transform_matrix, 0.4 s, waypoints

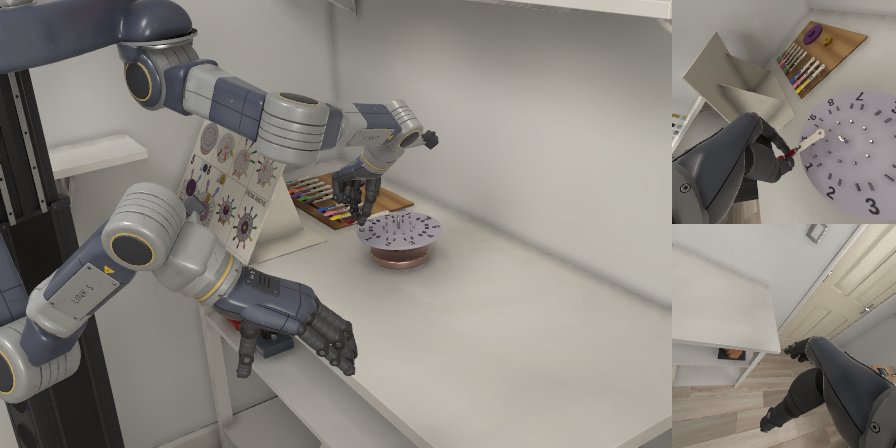R 568 -69 1009, 1 13 -99, 77 63 9, 96, tips 15 -12 123, 21 106 124, 4 106 125, -13 107 122, -28 104 102. L 255 490 905, -6 -16 -99, 94 -34 0, 0, tips 15 -37 124, 16 -58 125, 7 -44 67, -10 -41 60, -21 -39 55. Base. Camera 1067 -600 1496, -57 71 -41, 80 60 -7
right matrix: -0.638 0.770 0.008 0.568 0.764 0.633 0.126 -0.069 0.092 0.086 -0.992 1.009; gripper: 0.096; thumb: 0.015 -0.012 0.123; index: 0.021 0.106 0.124; middle: 0.004 0.106 0.125; ring: -0.013 0.107 0.122; little: -0.028 0.104 0.102
left matrix: 0.338 0.939 -0.061 0.255 0.926 -0.343 -0.159 0.490 -0.170 -0.003 -0.985 0.905; gripper: 0.000; thumb: 0.015 -0.037 0.124; index: 0.016 -0.058 0.125; middle: 0.007 -0.044 0.067; ring: -0.010 -0.041 0.060; little: -0.021 -0.039 0.055
base: 0.000 0.000 0.000

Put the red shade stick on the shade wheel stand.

right matrix: -0.638 0.770 0.009 0.568 0.764 0.632 0.127 -0.069 0.092 0.088 -0.992 1.009
left matrix: 0.333 0.941 -0.061 0.266 0.926 -0.339 -0.166 0.471 -0.176 -0.001 -0.984 0.891; thumb: 0.016 -0.044 0.122; index: 0.017 -0.051 0.123; middle: 0.006 -0.044 0.067; ring: -0.010 -0.041 0.059
base: 0.000 0.000 -0.001
